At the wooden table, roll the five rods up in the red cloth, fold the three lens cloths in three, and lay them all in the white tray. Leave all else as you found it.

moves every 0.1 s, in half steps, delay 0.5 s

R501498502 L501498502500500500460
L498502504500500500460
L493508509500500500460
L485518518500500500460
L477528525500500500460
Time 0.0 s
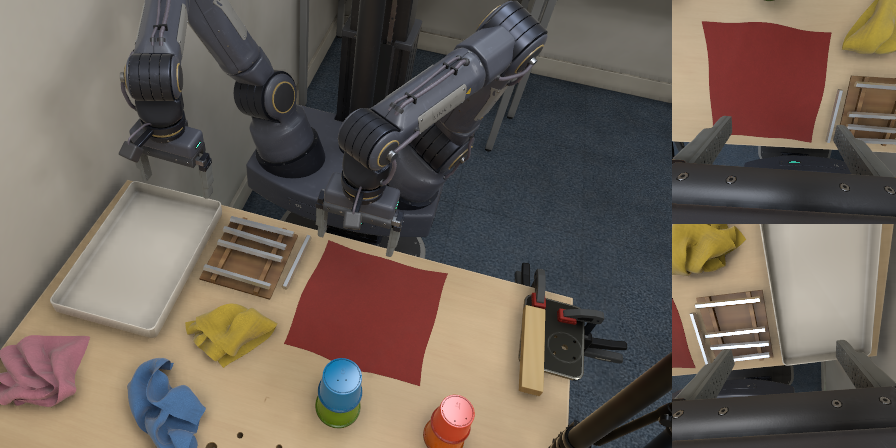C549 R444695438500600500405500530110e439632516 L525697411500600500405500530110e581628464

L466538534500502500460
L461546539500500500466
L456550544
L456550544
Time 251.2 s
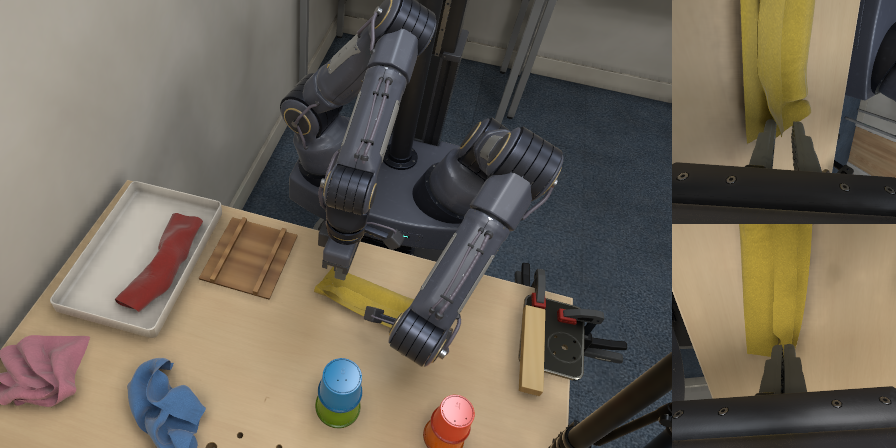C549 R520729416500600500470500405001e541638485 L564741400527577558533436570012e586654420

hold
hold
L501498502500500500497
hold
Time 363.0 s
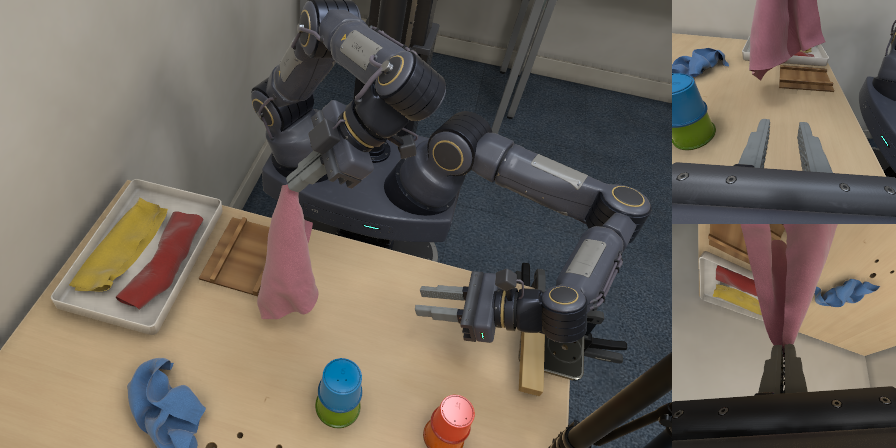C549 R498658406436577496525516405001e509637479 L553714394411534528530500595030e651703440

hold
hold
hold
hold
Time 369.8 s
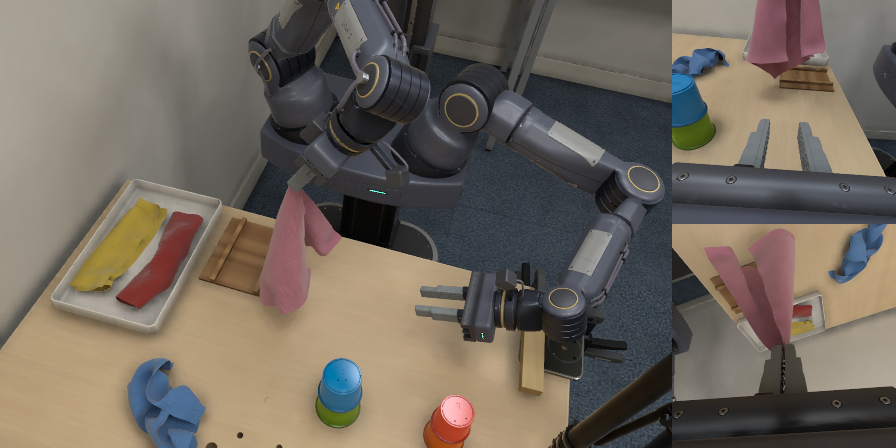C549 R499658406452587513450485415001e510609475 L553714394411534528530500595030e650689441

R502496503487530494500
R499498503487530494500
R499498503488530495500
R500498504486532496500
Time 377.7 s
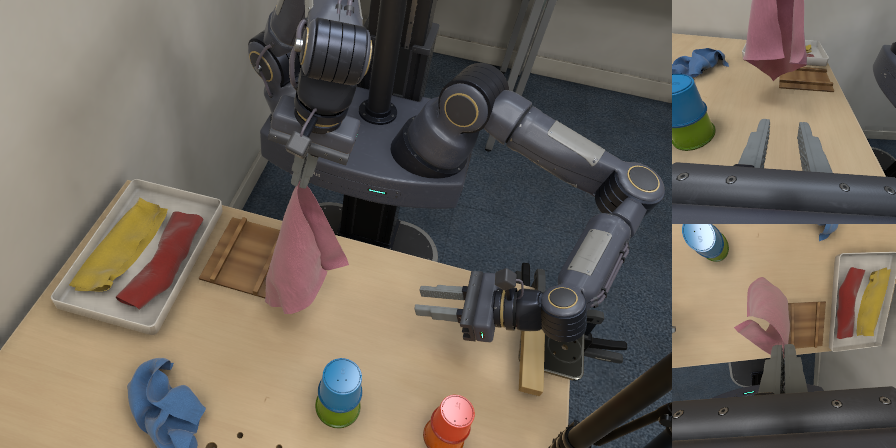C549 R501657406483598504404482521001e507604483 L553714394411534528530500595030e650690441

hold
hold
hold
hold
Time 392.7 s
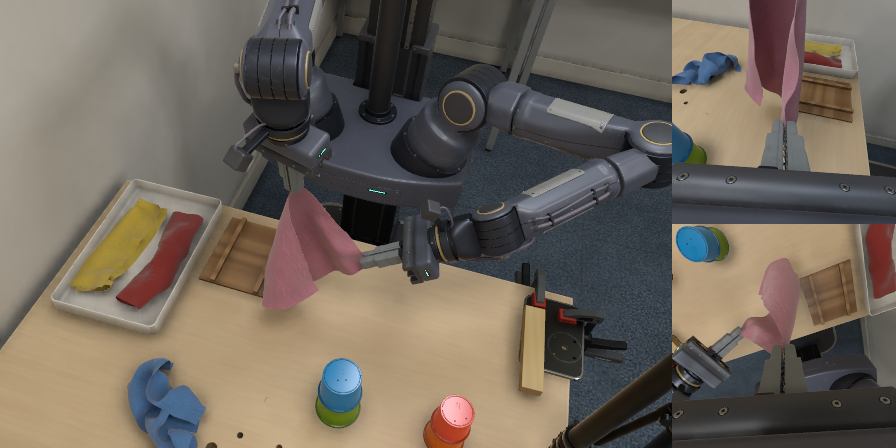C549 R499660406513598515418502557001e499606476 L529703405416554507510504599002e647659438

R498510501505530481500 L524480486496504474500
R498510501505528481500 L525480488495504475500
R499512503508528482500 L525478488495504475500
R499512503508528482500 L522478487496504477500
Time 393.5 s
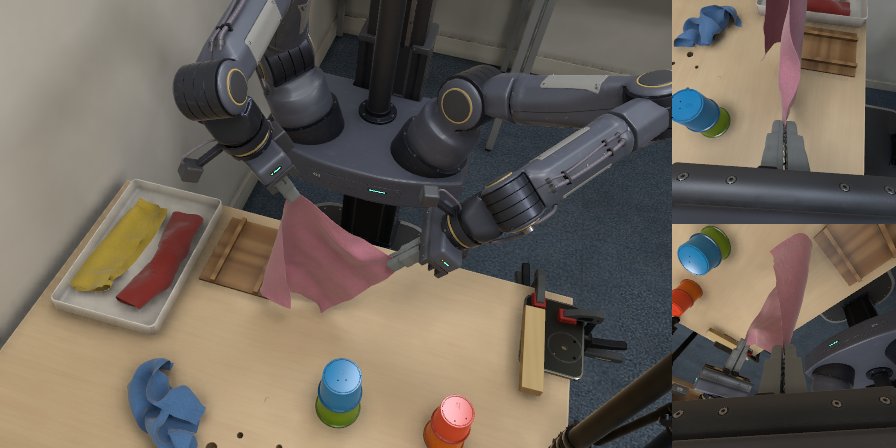C549 R498664406544589512451513586001e491606475 L540695399440579507517505598002e638636441

R501514502508530482500 L521478488495504475500
R501516502506530483500 L521476488496504474500
R501516502505530481500 L521476488497504476500
R503516501506528483500 L519474489496504477500
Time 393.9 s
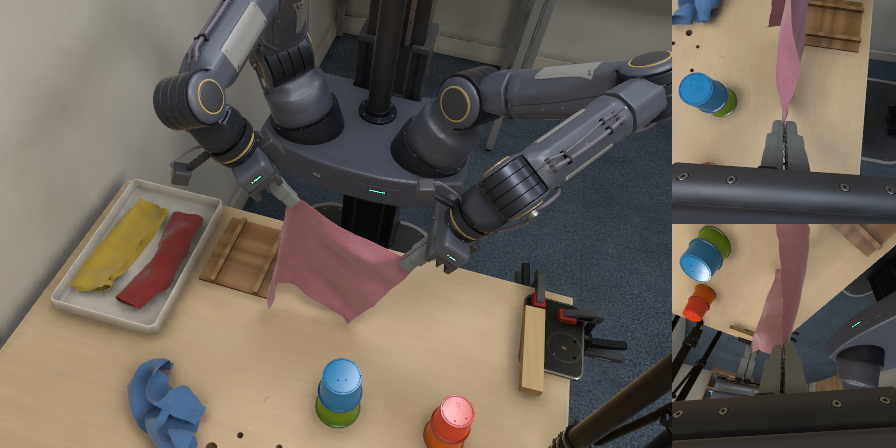C549 R498667406558581505472514595001e489605476 L545691396454589505521505598002e632629442

R505514501506526483500 L517476490496504477500
R505512501505524485500 L516478491495504480500
R504512502505524485500 L513480490496504481500
R504512502505520485500 L512482493496504481500
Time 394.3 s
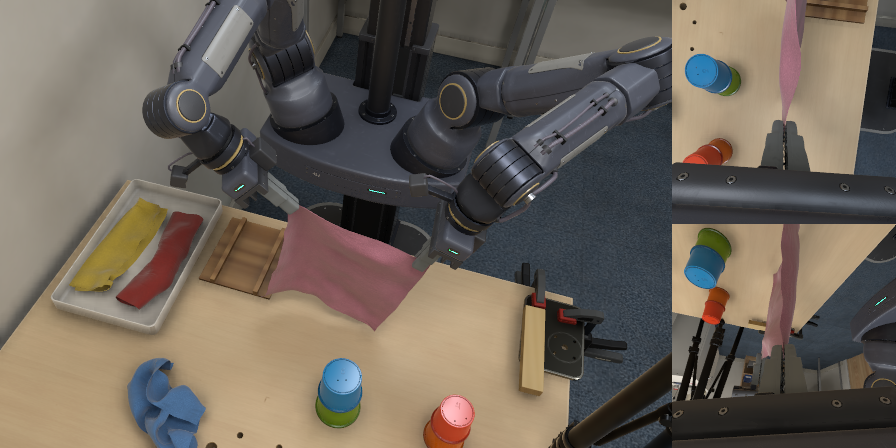C549 R499671405568573496494511599001e486604477 L550686393471595504524503597002e626624441

R503512501505518488500 L510482494497502483500
R503510501504516491500 L509484495496502486500
R504506502502514492500 L509488495497502488500
R504504502501510495500 L507490496498502489500
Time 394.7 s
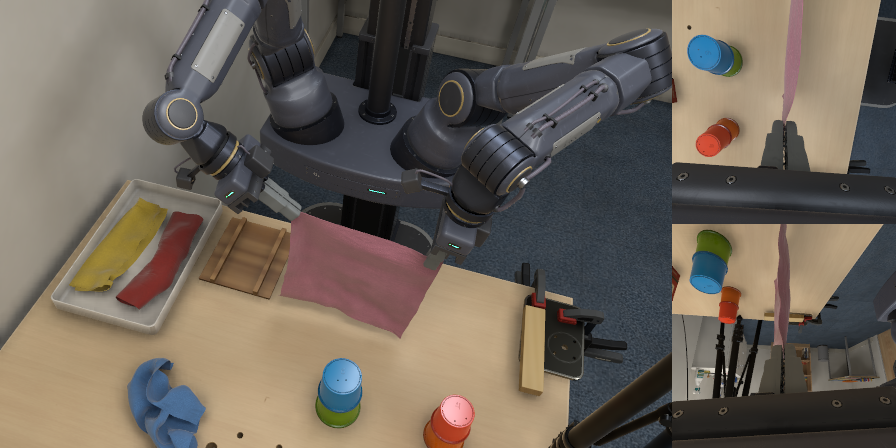C549 R500674405575565486513506599001e484603479 L553682390485599502527502596002e621621440

R501504502501508495500 L505492497
R501504502502506496500 L503492498498500497500
R498502501501506497500e507502496 L503494501498500497500
hold
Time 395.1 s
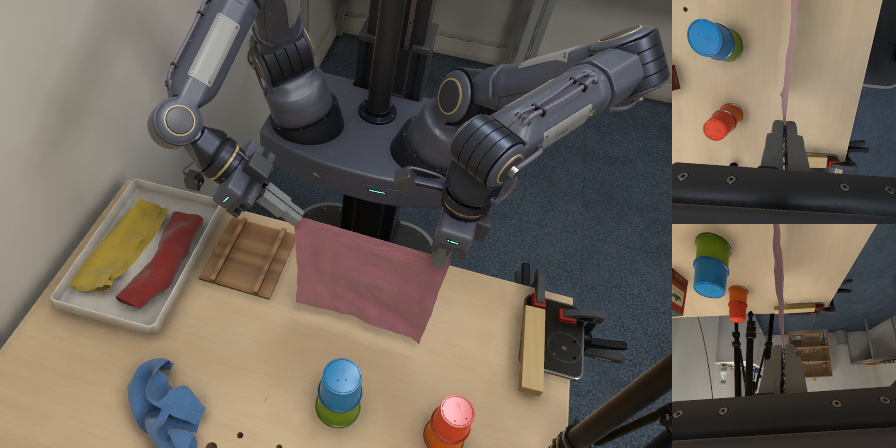C549 R501676405577560479525502597001e483603480 L555679389496600500529501596002e618620439

hold
hold
hold
hold
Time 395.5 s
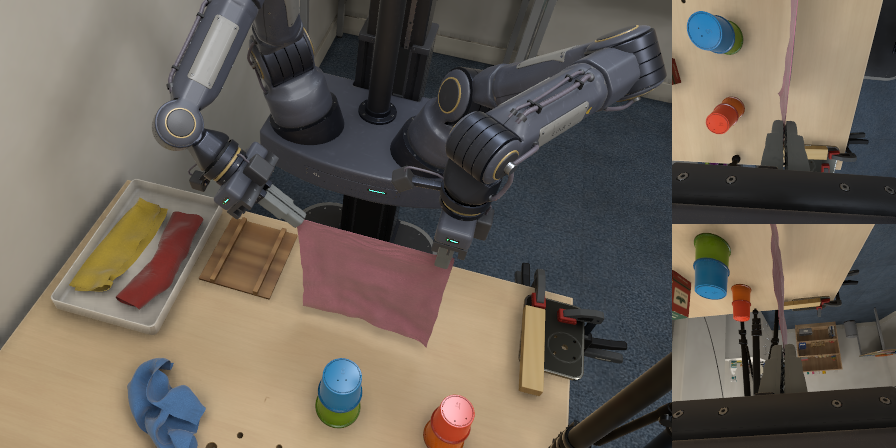C549 R501677405578557476530500595001e484602480 L556677388499600499530501595002e616619439

hold
R499502503 L501502502
R499506503 L501506502
R498512501 L501512502
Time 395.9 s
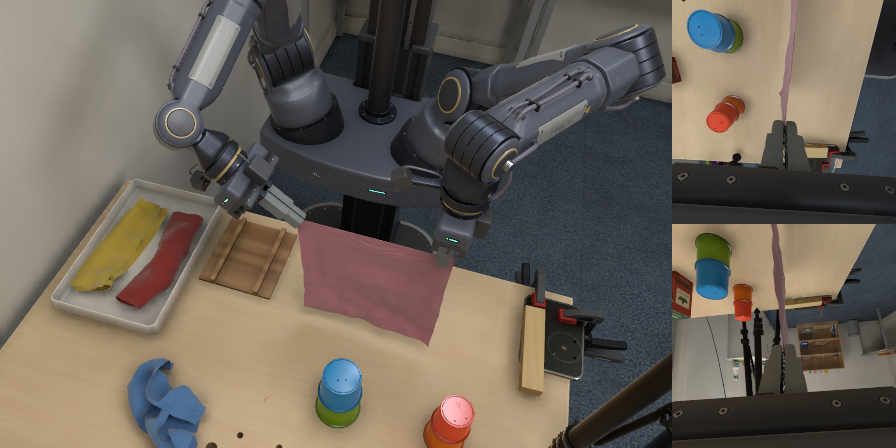C549 R501677405578557475530500595001e484603480 L556677388499600499530501595002e616619439

R498518501 L500518500e502514487
R498524501501500502500 L499526498
R499530503 L498532501
R502532511 L500534507
R504532519 L503536512501500497500
R506530526 L505534520
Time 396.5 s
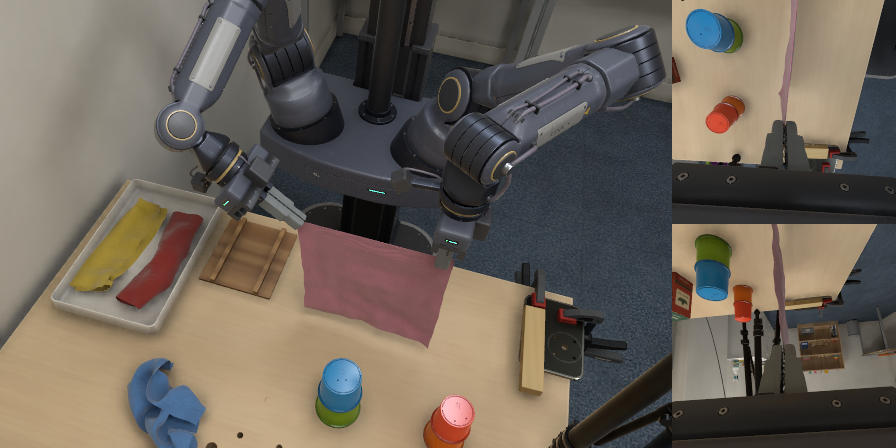C549 R502679405578557475530500595001e484603479 L556679388499600499530501595002e617620438

R508530530501500502500 L507532528
R507528531 L509528532
R509528532 L510528533
R507528531 L509528532
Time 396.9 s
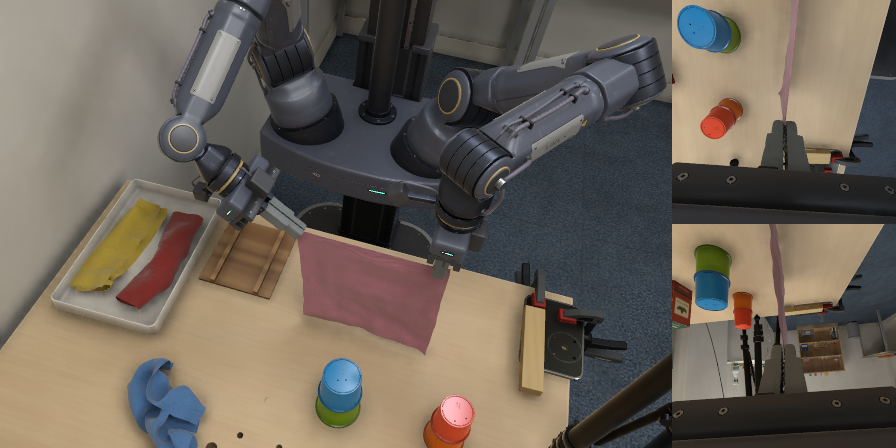C549 R502686405578558475530500595001e484605476 L556686388500600499530501595002e618622436

R507528531499500503500e507500496 L508528530
R507528531 L508528530e516502507
R508528530 L511528531
R508528530 L511528531
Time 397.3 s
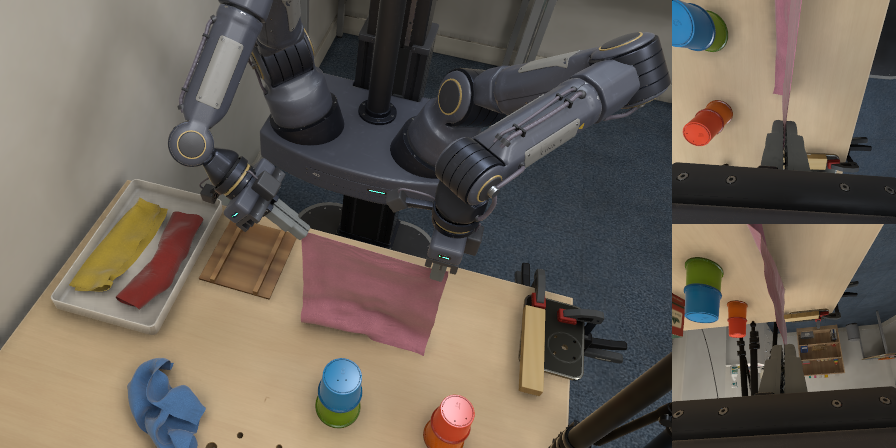C549 R504692411577558475530500595001e484604477 L557693393501600500530500595002e620621439

R508528530501498502500 L509528532
R507528531 L509528532
R507528531501500502500 L509530532
R507530528 L508530530
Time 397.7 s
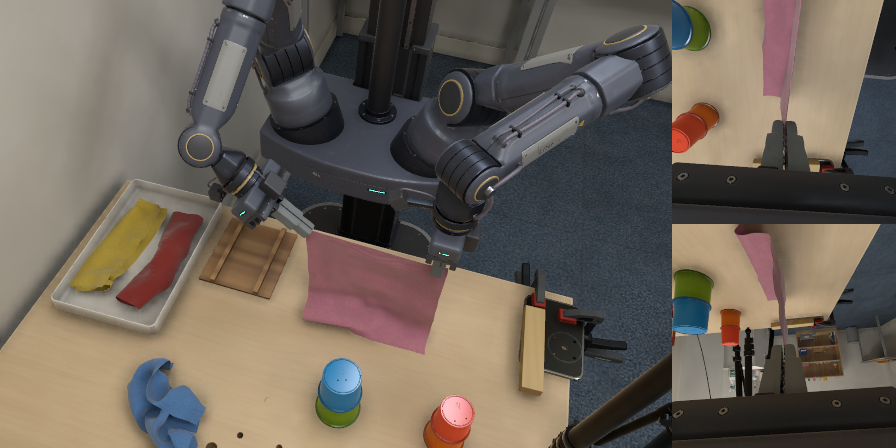C549 R505698417577559475530500595001e485604477 L559699399500600500530500596002e623621441

R505532520 L507530524
R499530503 L501532506
R493528488501500502500 L496530489
R491524477 L492524479
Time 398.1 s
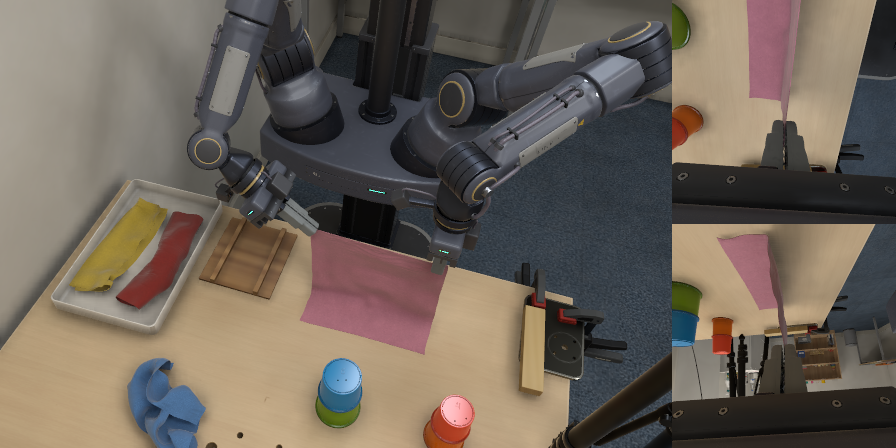C549 R507705423576560476530500596001e485605476 L561706406501600500530500595002e624620444

R492518479e509522472 L492518479500502500500
R492516482e507518477 L493516481
R494512485 L495514484
R493510488501500502500 L496512486
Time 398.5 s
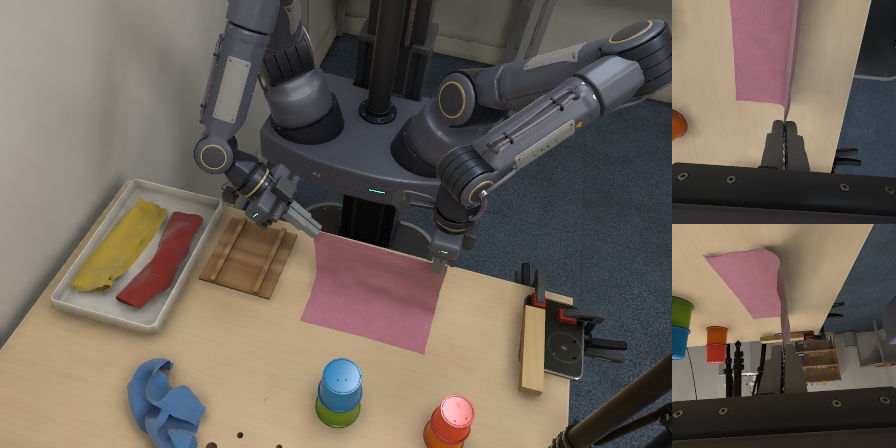C549 R508711425576560476530500595001e485608471 L562713408500600500530500596002e625623441

R494508490 L496508489
R496506493 L496504493
R498504497 L498502497
hold
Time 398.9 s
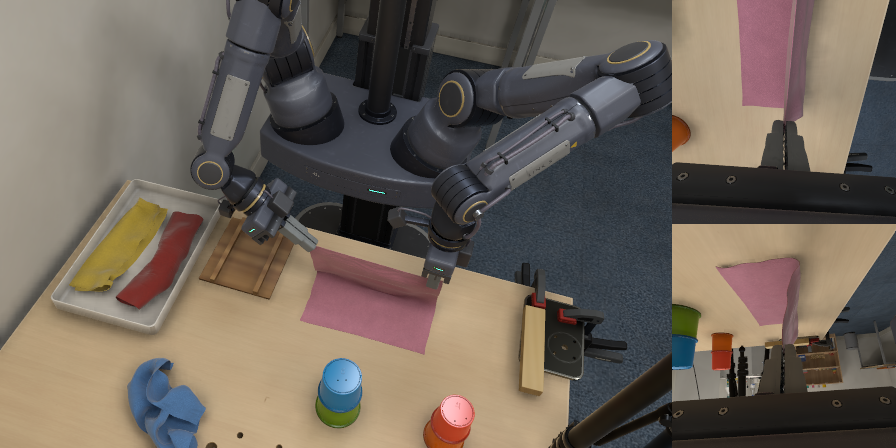C549 R507715420576561476530500595001e485612466 L561717404500600500530500595002e624627436

hold
hold
hold
R497496499 L499498498
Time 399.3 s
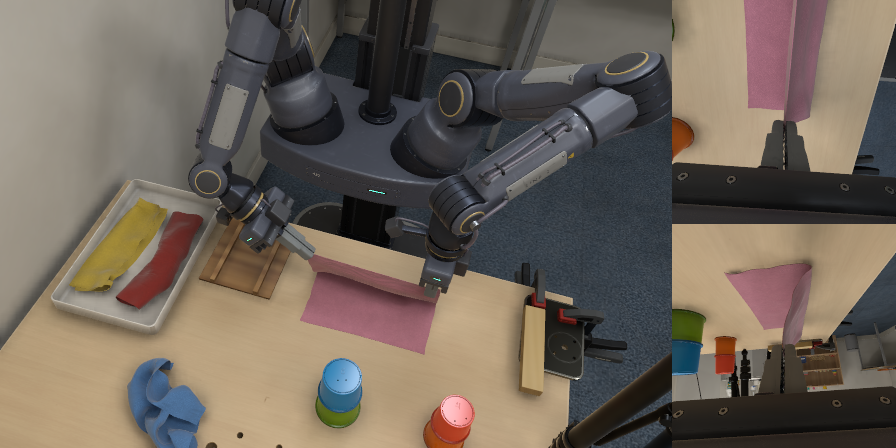C549 R506717418575561477530500595001e486614464 L560719401500600500530500595002e623628434

R495496496 L497496495
R493494488499500503500 L496494489
R493492483 L494492485e497512488
R493486476499500503500 L492488479
R491486473501500502500 L490488476
R489486469501500502500 L490488471
